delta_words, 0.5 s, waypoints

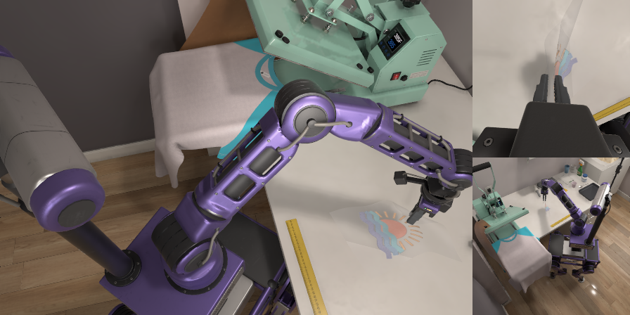R 405 892 364, -1 100 0, -50 -1 -87, 10. Camera 1033, -5 85 53, 100 6 0

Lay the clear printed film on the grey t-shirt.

R left 59 up 127 near 13 cw 1 close 1
